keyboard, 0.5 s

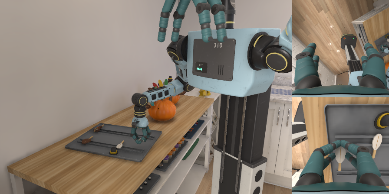R -35 520 1090, 0 100 -4, -94 1 34, 0, tips 19 -4 130, 19 6 130, -19 19 131, -19 -20 130. L 85 -7 456, 0 100 0, -53 0 85, 112, tips 19 66 131, 19 -66 131, -19 -66 131, -19 66 131. Base. Camera 587, 0 25 97, 100 1 0

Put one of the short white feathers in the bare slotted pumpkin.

R> d18 r48 w130 k9 e18 j8 thumb 0 2 -2 index 0 -4 -4 middle 0 -4 -3 ring 0 4 -3 L> w1
